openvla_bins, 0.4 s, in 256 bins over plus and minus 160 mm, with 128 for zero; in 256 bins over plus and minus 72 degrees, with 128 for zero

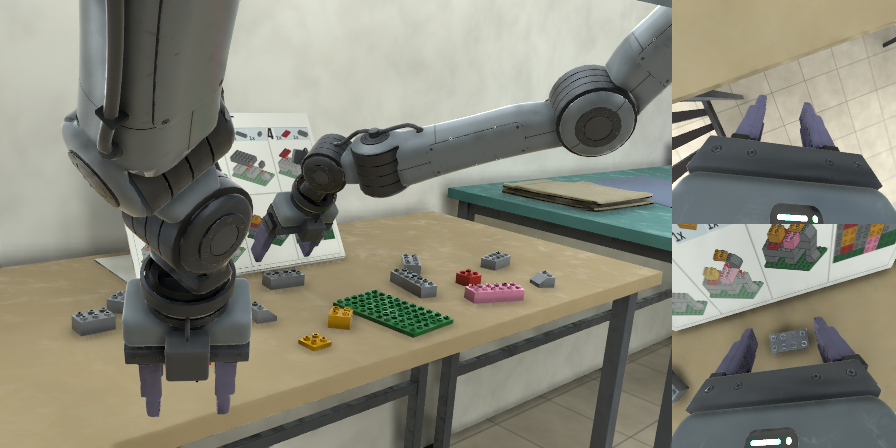R -89 41 1152, -39 62 68, 84 -7 54, 80. L -129 150 610, -13 76 64, 98 1 19, 48. Base. Camera 367, 6 -97 -23

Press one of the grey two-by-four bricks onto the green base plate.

128 152 134 128 128 128 217 128 128 128 128 128 128 130 128 128 128
